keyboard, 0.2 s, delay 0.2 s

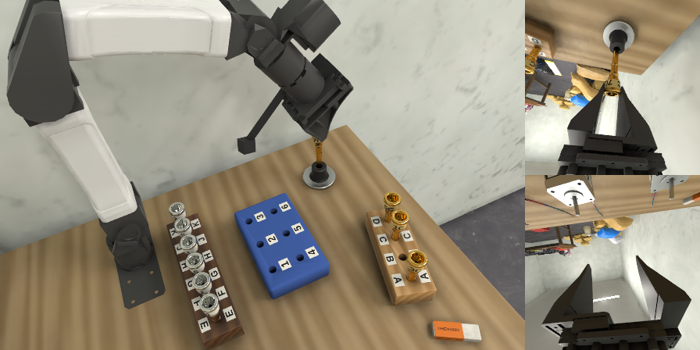R 205 471 -65, 79 40 47, -52 3 85, 75. L 44 477 527, 52 83 22, -39 -1 92, 26. Camera 601, -8 74 67, 99 11 0

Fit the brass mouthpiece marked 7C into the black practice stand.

L> f5 x10
